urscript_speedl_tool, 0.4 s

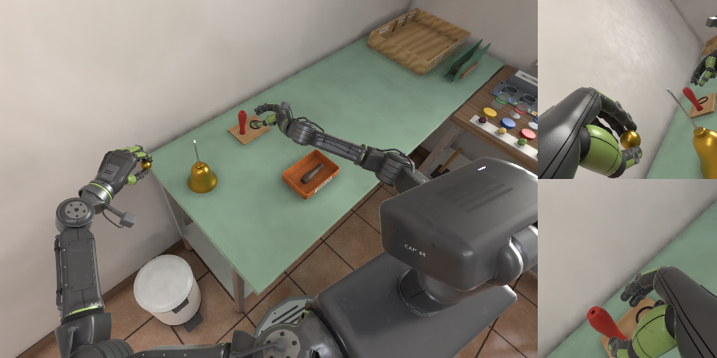R 6 748 795, -86 47 21, 24 0 97, 49, tips 15 15 124, 24 79 126, 7 79 125, -10 40 66, -21 39 60. L -285 643 480, 20 74 64, -21 68 -70, 18, tips 15 -30 124, 21 -63 126, 4 -63 125, -13 -57 122, -28 -59 109. Base. Camera 855, 6 82 57, 100 -7 0

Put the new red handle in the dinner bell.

speedl(in_tool([-0.012, 0.006, 0.088, 0.00, 0.00, 0.00]), a=5) # right
rq_move(144) # right
set_thumb([0.000, 0.015, -0.002]) # right
set_index([0.000, -0.010, -0.002]) # right
set_middle([0.000, -0.009, -0.003]) # right
set_ring([0.000, 0.000, 0.000]) # right
set_little([0.002, 0.000, 0.000]) # right
speedl(in_tool([0.000, 0.000, 0.000, 0.00, 0.00, 0.00]), a=5) # left
rq_move(249) # left
set_thumb([0.000, 0.000, 0.000]) # left
set_index([0.000, 0.000, 0.000]) # left
set_middle([0.000, 0.000, 0.000]) # left
set_ring([0.000, 0.000, 0.000]) # left
set_little([0.000, 0.000, 0.000]) # left
set_base([0.000, 0.000, 0.000])
